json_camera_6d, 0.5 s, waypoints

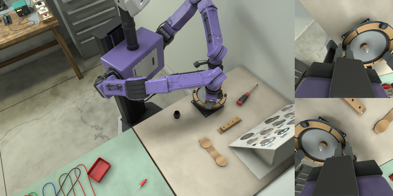R 312 35 1048, 10 59 80, -23 80 -56, 13. L 349 -93 1138, 10 59 80, -24 79 -56, 13. Base. Camera 1000, -10 -59 -80
{"right": {"position": [0.312, 0.035, 1.048], "rotation": [0.967, 0.128, -0.221, -0.233, 0.798, -0.556], "gripper": 0.013}, "left": {"position": [0.349, -0.093, 1.138], "rotation": [0.966, 0.132, -0.220, -0.236, 0.794, -0.560], "gripper": 0.013}, "base": [0.000, 0.000, 0.000]}

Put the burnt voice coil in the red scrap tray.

{"right": {"position": [0.311, 0.033, 1.046], "rotation": [0.965, 0.130, -0.227, -0.239, 0.794, -0.559], "gripper": 0.042}, "left": {"position": [0.348, -0.094, 1.136], "rotation": [0.965, 0.133, -0.225, -0.239, 0.793, -0.560], "gripper": 0.042}, "base": [0.000, 0.000, 0.001]}
